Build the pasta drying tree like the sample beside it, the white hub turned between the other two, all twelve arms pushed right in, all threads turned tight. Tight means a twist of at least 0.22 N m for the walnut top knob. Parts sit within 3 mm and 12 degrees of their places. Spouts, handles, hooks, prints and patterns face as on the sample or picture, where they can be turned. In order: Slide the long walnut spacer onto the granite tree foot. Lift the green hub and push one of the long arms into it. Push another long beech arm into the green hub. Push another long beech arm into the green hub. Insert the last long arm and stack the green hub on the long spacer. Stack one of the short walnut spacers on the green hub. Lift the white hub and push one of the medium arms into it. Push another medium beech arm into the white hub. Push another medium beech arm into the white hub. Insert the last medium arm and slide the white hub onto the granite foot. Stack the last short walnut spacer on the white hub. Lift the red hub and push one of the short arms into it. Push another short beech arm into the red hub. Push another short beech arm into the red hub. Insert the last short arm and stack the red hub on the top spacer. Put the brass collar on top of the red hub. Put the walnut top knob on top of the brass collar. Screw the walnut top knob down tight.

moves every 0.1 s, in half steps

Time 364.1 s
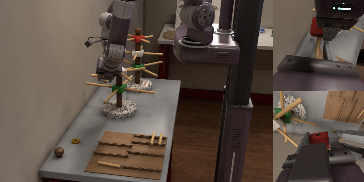C523 R473637601500600500516500401057e515533630 L470636586477570568597518515033e504530556

L509478489499500502500
L514458481493498500500
L520444472485496498500
L517446476482496496500
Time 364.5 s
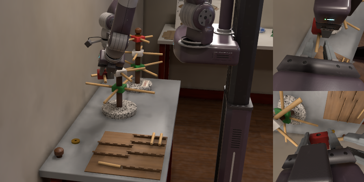C523 R473637601500600500516500401057e515533630 L472627581475575562597519515033e510522556

L514458485483498497500
L507478493
L504492498496500500500
hold
